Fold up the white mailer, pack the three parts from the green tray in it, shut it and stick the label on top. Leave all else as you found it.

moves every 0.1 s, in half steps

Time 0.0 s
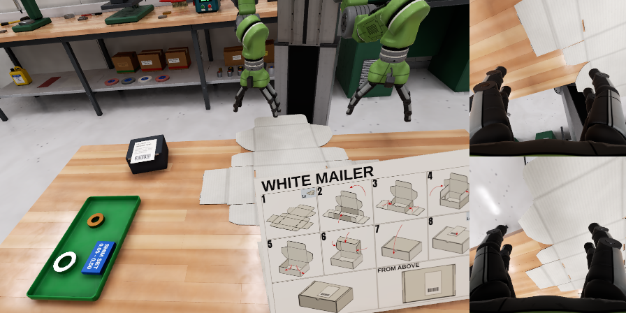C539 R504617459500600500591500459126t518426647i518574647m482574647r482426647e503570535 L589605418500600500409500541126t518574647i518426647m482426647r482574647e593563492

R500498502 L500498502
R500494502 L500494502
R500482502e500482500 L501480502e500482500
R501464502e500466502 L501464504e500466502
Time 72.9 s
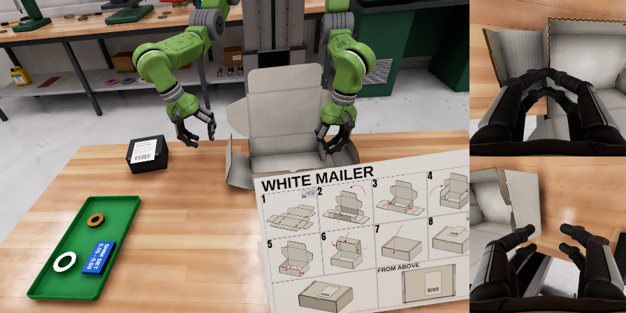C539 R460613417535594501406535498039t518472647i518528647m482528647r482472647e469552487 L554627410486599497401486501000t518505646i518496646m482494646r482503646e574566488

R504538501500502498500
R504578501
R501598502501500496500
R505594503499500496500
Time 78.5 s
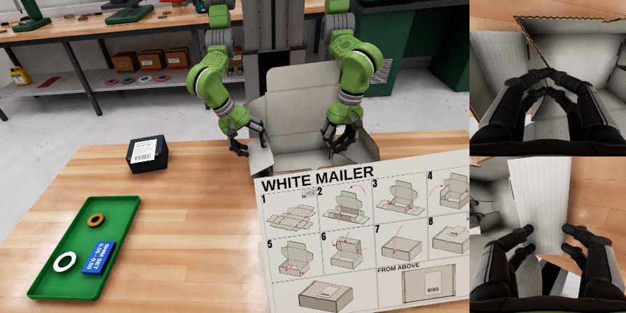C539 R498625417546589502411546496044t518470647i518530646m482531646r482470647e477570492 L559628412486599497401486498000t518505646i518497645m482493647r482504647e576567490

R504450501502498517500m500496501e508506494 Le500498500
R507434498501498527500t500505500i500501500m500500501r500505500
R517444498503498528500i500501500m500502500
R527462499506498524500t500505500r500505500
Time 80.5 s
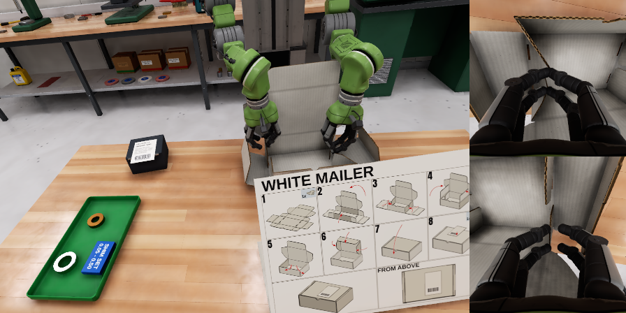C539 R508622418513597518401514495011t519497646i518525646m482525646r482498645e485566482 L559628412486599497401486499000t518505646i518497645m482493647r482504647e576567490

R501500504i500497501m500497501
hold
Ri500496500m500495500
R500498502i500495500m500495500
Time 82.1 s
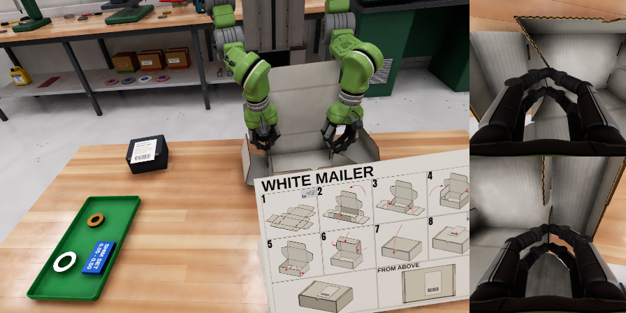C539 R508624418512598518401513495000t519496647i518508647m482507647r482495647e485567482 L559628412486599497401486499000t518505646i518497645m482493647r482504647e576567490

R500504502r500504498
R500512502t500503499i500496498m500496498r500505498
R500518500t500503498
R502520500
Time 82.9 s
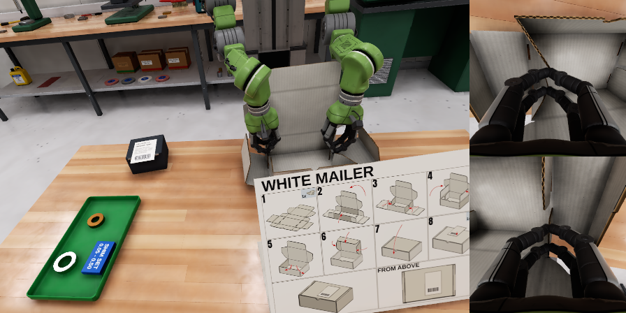C539 R508627418513598518401514495000t519498647i518508647m482507647r482497646e485567482 L559629412486599497401486499000t518505646i518497645m482493647r482504647e576567490

Ri500491496 Li500508496m500512494r500487494
hold
Rt500505497 L505502503t500494498i500506497m500510496r500490495
L516502504
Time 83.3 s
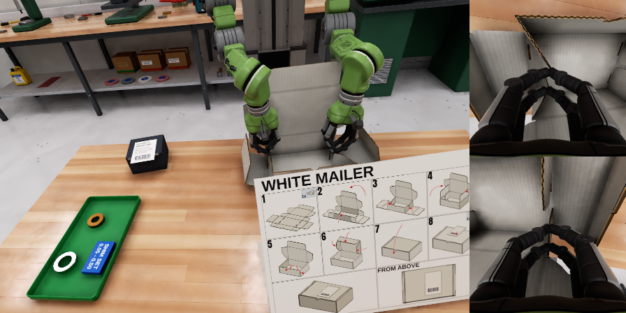C539 R508627417513598518401514495000t519499646i518508647m482507647r482497646e485567482 L560628412486599497401486499000t518507647i518496646m482493647r482504647e576567490

L525502506
L530502505
L532504506502498499500
L532504506
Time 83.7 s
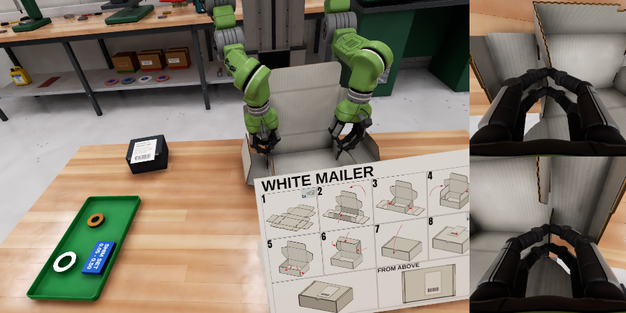C539 R508627417513598518401514495000t519498646i518509647m482507647r482497646e485567482 L566628413486599498401486498000t518507647i518495646m482494647r482504647e577567491

L523502506
L513502507
hold
L499504504
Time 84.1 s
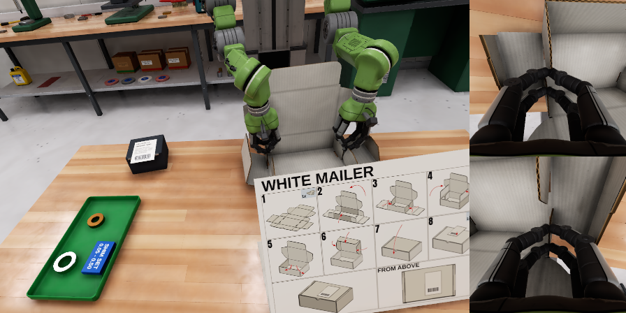C539 R508627417513598518401514495000t519498646i518509647m482507647r482497646e485567482 L568628413486599498401486498000t518507647i518495646m482494647r482503646e577567492

hold
Rm500492496
Rt500503498i500494498m500496498r500505498
Rm500497498r500504498
Ri500495498m500497498
Rr500503499
Rm500498499r500503499 L500488502500498500500
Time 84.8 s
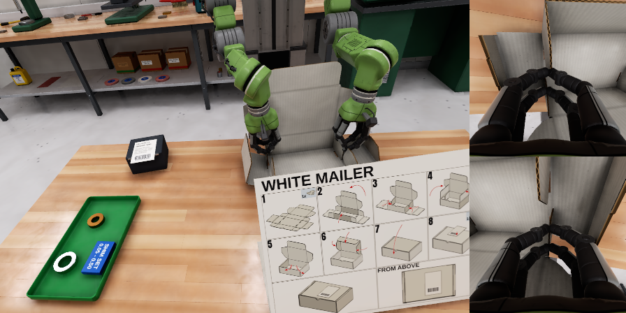C539 R508627417513598518401514495000t519497646i518509647m482507646r482497645e485568482 L568628413486599498401486498000t518507647i518495646m482494647r482503646e577567492

Rt500503499m500499499r500502499 L498466501
L496454483500496500500i500509496r500492496
Rm500500499r500501499 L495458464500492500500t500492496i500510495m500511494r500491495
Rt500503498 L494472466500492500500i500511495m500513494r500489495
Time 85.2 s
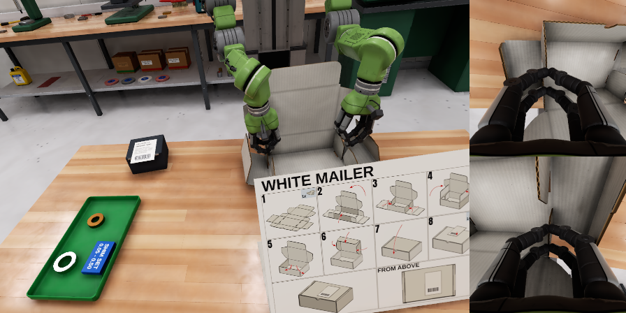C539 R508627418512598518401514495000t519498646i518508646m482507645r482496645e485568482 L568620409486599497401486494000t518507647i518495646m482493647r482504646e577565488

Rt500504498i500493497m500496498r500506498 L496488484t500491495i500513494m500515493r500487493
Rm500495498r500507498 Lt500490495i500514493m500516492r500486493
Rt500505498m500494498r500508498 Lt500489495i500515493m500517492r500484492
Ri500492497 Lt500493497i500510496m500512495r500490495
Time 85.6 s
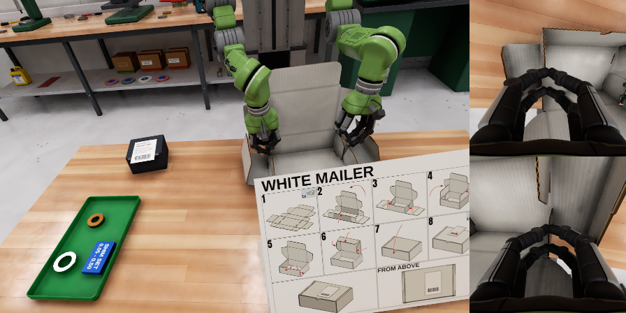C539 R508627418513598518401514495000t519498646i518508646m482507645r482496645e485568482 L567619407486599497401486493000t518506646i518495646m482493647r482504646e577564486

Rr500509498 Lt500497498i500504498m500506497r500496498
Rm500493498 Lt500498498i500503498m500505497
Rt500505498 L498500500r500496498
Rm500492498
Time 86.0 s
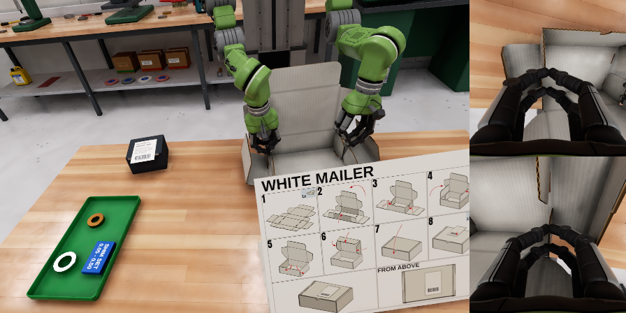C539 R508627418513598518401514495000t519498646i518508646m482508645r482497645e485568482 L567619407486599497401486493000t518507646i518495646m482492647r482505646e577564486

Lr500496498
Rr500509497 Lm500505498
Ri500491497m500492497r500510497 Li500503499
hold
L502504500500502500500
Rt500506497 L506514500500504500500r500497498
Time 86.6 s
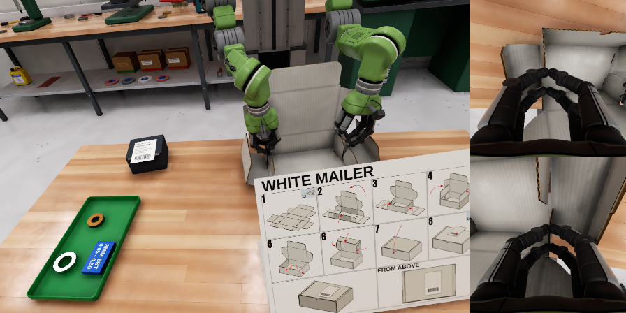C539 R508627417513598518401514495000t519497647i518509647m482507646r482497646e485567482 L567619407486599497401486493000t518507646i518495646m482492647r482505646e577564486

Ri500490496 L505524505
L502528515
L500526523
L498518524
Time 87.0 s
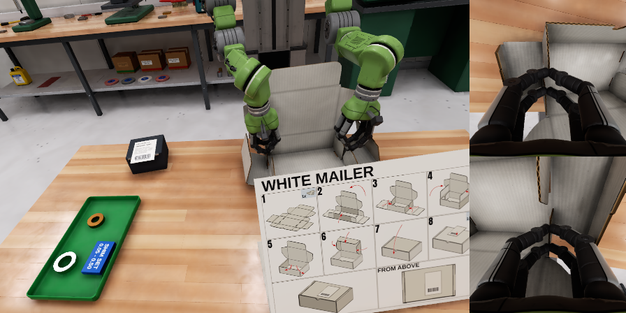C539 R508627417513598518401514495000t519497647i518509647m482507646r482497646e485567482 L568625409486599497401486494000t518506645i518496645m482492647r482505646e577566488

Rt500505497i500491496m500493497r500508497 L498520524t500496499i500506498m500508496r500491497
Rt500503498i500494497m500496498r500505498 L499528522m500509496r500490497
Rm500496498 L499524514
Ri500495498m500496498r500504498
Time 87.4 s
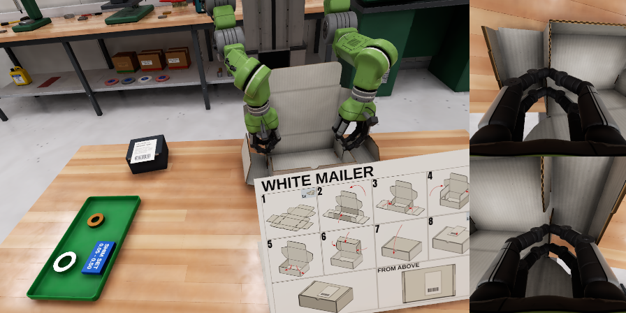C539 R508627418513598518401514495000t519497646i518509646m482508646r482497645e485567482 L568628413486599496401486494000t518506646i518496645m482494646r482503646e577567492

Rm500497499r500504499 Lt501495498i500506497m500508497
Rm500498499r500503499
R499508506t500503499 Lr500491496
R498482501494498499500t500499499i500499499m500502499r500498500
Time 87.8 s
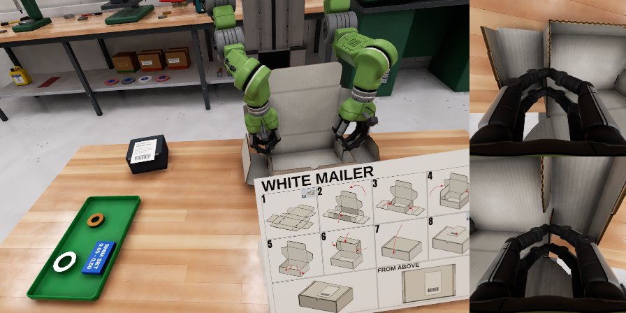C539 R508627418513598518401514495000t519497646i518509646m482508646r482497645e485567482 L568628413486599496401486494000t518506645i518496645m482494646r482503646e577567492

R495446495487498495500t500487501i500509500m500513501r500485502
R485424492482500491500t500480500i500518500m500522501r500473501
R469428499482502489500t500477500i500519500m500521501r500474501
R448448501485502486500i500513500r500483500
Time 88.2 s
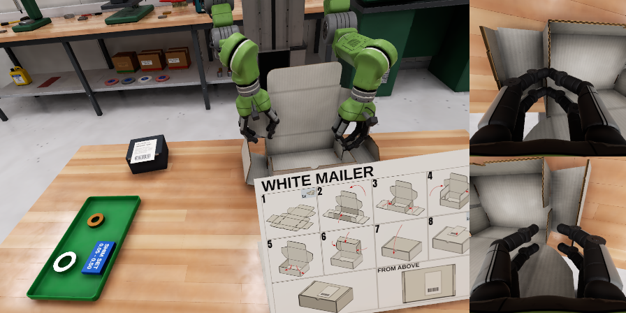C539 R504613416520598505402520493033t518475647i518525646m482527647r482473647e483567487 L568628413486599497401486495000t518506645i518496645m482494646r482503646e577567492

R432472499491502485500t500493500m500505500r500493500
R418492498497502487500r500499500
R408504496499500487500m500499500r500501500
R404512495501500488500
